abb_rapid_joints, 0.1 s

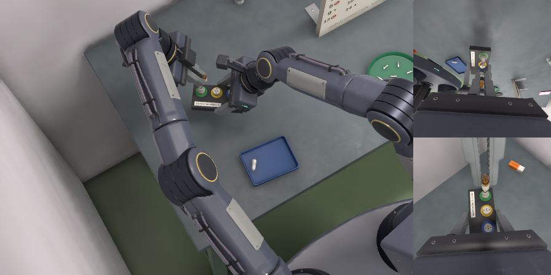R joints -46 47 -32 88 39 35 120, 556 69 101, 32 44 -84, 81 -58 0, 60. L joints -2 59 19 31 -8 107 -109, 594 103 175, -29 -41 -86, 81 -58 0, 9. Torso joints 473. Camera -23 355 1567, 33 -13 -94, -50 -86 -5
T_ROB_R: MoveAbsJ [-46.4,46.5,-32.4,87.7,38.6,35.2,120.1], vmax, fine, tool0;
T_ROB_R: g_MoveTo 59.8;
T_ROB_L: MoveAbsJ [-2.3,59.1,18.9,30.7,-7.5,107.0,-109.4], vmax, fine, tool0;
T_ROB_L: g_MoveTo 8.6;
Set_torso [472.9];

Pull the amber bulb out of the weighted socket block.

T_ROB_R: MoveAbsJ [-45.2,47.1,-30.9,88.7,39.7,33.1,118.4], vmax, fine, tool0;
T_ROB_R: g_MoveTo 46.0;
T_ROB_L: MoveAbsJ [-1.3,52.3,18.1,43.0,-9.7,99.7,-110.8], vmax, fine, tool0;
T_ROB_L: g_MoveTo 6.2;
